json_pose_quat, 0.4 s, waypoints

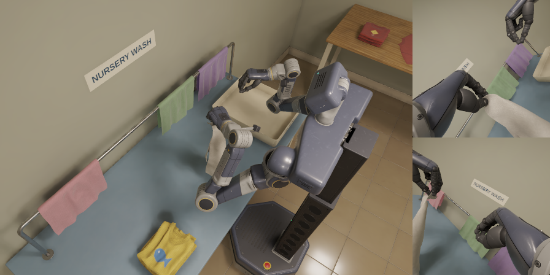R 421 -96 1262, 37 41 -84, 77 37 52, 0, tips 15 41 124, 23 50 125, 6 50 125, -10 41 60, -21 41 55. L 419 136 1263, 53 -16 -83, -67 52 -53, 0, tips 15 -35 125, 24 -49 125, 8 -49 126, -10 -43 56, -22 -42 51. Base. Camera -19 852 2218, 34 -51 -79, -81 -58 3
{"right": {"position": [0.421, -0.096, 1.262], "rotation": [0.060, 0.485, 0.826, 0.281], "gripper": 0.000, "thumb": [0.015, 0.041, 0.124], "index": [0.023, 0.050, 0.125], "middle": [0.006, 0.050, 0.125], "ring": [-0.010, 0.041, 0.060], "little": [-0.021, 0.041, 0.055]}, "left": {"position": [0.419, 0.136, 1.263], "rotation": [0.206, -0.446, 0.847, -0.202], "gripper": 0.000, "thumb": [0.015, -0.035, 0.125], "index": [0.024, -0.049, 0.125], "middle": [0.008, -0.049, 0.126], "ring": [-0.010, -0.043, 0.056], "little": [-0.022, -0.042, 0.051]}, "base": [0.000, 0.000, 0.000]}

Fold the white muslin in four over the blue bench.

{"right": {"thumb": [0.015, 0.045, 0.123], "index": [0.023, 0.049, 0.124], "middle": [0.006, 0.048, 0.124], "ring": [-0.010, 0.042, 0.060]}, "left": {"position": [0.419, 0.137, 1.262], "thumb": [0.017, -0.058, 0.117], "index": [0.021, -0.039, 0.121], "middle": [0.005, -0.038, 0.120]}}
